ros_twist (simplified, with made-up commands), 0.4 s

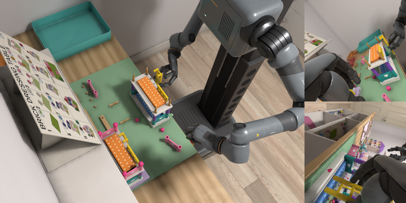R 332 -60 112, 91 5 -41, -5 100 0, 35, tips 17 20 123, 26 72 125, 6 72 124, -14 43 56. L 396 309 247, 13 -32 -94, -36 87 -34, 25, tips 16 -26 124, 25 -67 124, 6 -67 124, -13 -40 67. Base. Camera 860 647 1415, -29 -41 -86, -87 49 6

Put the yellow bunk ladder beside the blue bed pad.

right_twist: {linear: {x: 0.035, y: 0.007, z: -0.032}, angular: {x: 0.00, y: 0.00, z: 0.00}}
right_gripper: {position: 0.020}
right_thumb: {thumb_x: 0.000, thumb_y: 0.000, thumb_z: 0.000}
right_index: {index_x: 0.000, index_y: 0.000, index_z: 0.000}
right_middle: {middle_x: 0.000, middle_y: 0.000, middle_z: 0.000}
right_ring: {ring_x: 0.000, ring_y: 0.000, ring_z: 0.000}
left_twist: {linear: {x: 0.000, y: 0.000, z: 0.000}, angular: {x: 0.00, y: 0.00, z: 0.00}}
left_gripper: {position: 0.025}
left_thumb: {thumb_x: 0.000, thumb_y: 0.000, thumb_z: 0.000}
left_index: {index_x: 0.000, index_y: 0.000, index_z: 0.000}
left_middle: {middle_x: 0.000, middle_y: 0.000, middle_z: 0.000}
left_ring: {ring_x: 0.000, ring_y: 0.000, ring_z: 0.000}
cmd_vel: {linear: {x: 0.000, y: 0.000}, angular: {z: 0.000}}
